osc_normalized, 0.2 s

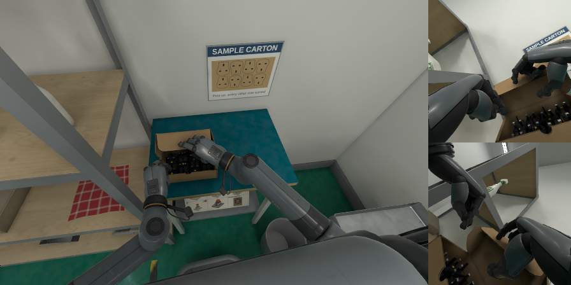R 514 -3 948, 64 54 -54, 28 50 82, 35, tips 17 12 123, 27 82 125, 6 44 75, -13 41 66. L 464 82 935, 74 -16 -66, -68 -14 -72, 0, tips 12 -55 117, 23 -36 118, 6 -47 65, -14 -43 56. Base. Head -12 53. Camera 122 -14 1497, 59 -12 -80, -20 -98 0

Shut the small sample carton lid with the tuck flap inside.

[0.000, 0.000, 0.000, 0.000, 0.000, 0.000, 0.30, 0.000, 0.000, 0.000, 0.000, 0.000, 0.000, 0.000, 0.000, 0.000, 0.000, 0.000, 0.000, 0.015, 0.012, 0.276, -0.008, 0.093, 0.048, 0.99, 0.000, 0.000, 0.000, 0.000, 0.000, 0.000, 0.000, 0.009, 0.013, -0.001, 0.006, 0.017, 0.000, 0.000, 0.000, 0.000, 0.000]
